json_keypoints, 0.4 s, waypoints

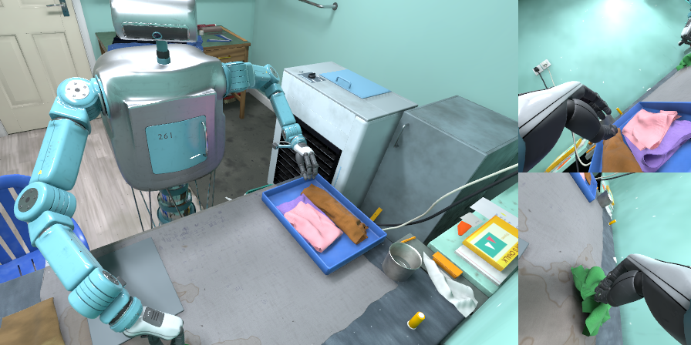R 678 -235 88, 36 -7 -93, 46 88 11, 0, tips 15 39 125, 21 48 125, 2 47 126. L 365 404 118, 71 -20 -68, -67 12 -73, 22, tips 15 -28 124, 21 -65 125, 4 -65 125. Base. Camera 945 -253 814, -62 46 -64, 53 84 9
{"right": {"points": [635.0, -226.1, 200.3, 673.2, -243.4, 87.4, 682.3, -225.8, 89.6], "thumb": [14.6, 38.7, 125.3], "index": [21.4, 48.4, 125.0], "middle": [2.1, 47.2, 125.9]}, "left": {"points": [279.8, 427.4, 199.9, 350.4, 406.2, 102.8, 378.8, 401.0, 133.8], "thumb": [15.3, -28.0, 124.1], "index": [21.2, -65.4, 125.4], "middle": [3.8, -65.4, 125.2]}, "base": [0.0, 0.0, 0.000]}

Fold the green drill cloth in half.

{"right": {"points": [632.4, -222.8, 215.4, 670.5, -239.5, 102.4, 679.8, -221.9, 104.7], "thumb": [18.3, 66.0, 113.7], "index": [19.0, 32.5, 117.6], "middle": [4.8, 38.3, 120.9]}, "left": {"points": [279.9, 427.4, 199.7, 350.3, 406.3, 102.5, 379.0, 401.0, 133.8], "index": [21.3, -66.0, 124.7], "middle": [4.0, -66.2, 125.5]}, "base": [0.4, 0.1, 0.000]}
